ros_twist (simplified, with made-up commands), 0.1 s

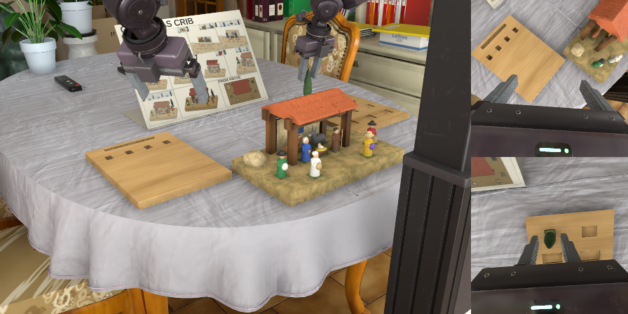R 534 -269 870, 26 0 -97, -1 -100 0, 38. L 278 317 991, 30 -44 -85, -83 -56 0, 110. Base. Camera -487 718 1252, 74 -52 -42, -58 -81 -2

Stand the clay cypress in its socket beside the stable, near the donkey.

right_twist: {linear: {x: 0.001, y: -0.004, z: -0.048}, angular: {x: 0.00, y: 0.00, z: 0.00}}
right_gripper: {position: 0.038}
left_twist: {linear: {x: 0.000, y: 0.000, z: 0.000}, angular: {x: 0.00, y: 0.00, z: 0.00}}
left_gripper: {position: 0.110}
cmd_vel: {linear: {x: 0.000, y: 0.000}, angular: {z: 0.00}}
